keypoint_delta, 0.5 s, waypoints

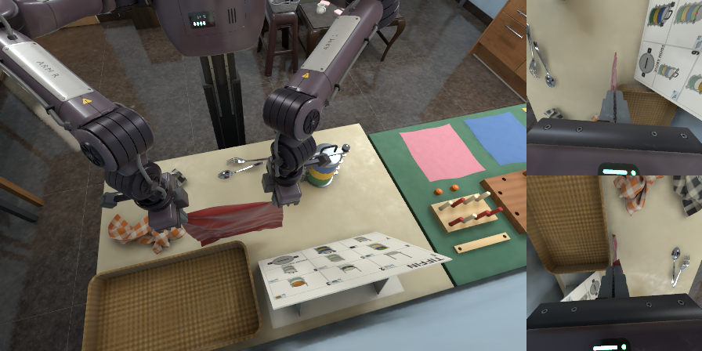R -190 565 215, 10 99 3, -24 0 97, 1. L 38 580 270, -10 100 -3, 24 0 -97, 2. Base. Camera 844, 1 86 51, 100 -1 0

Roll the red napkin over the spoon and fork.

R500500500499500504501500495 L499500500500501505502501497
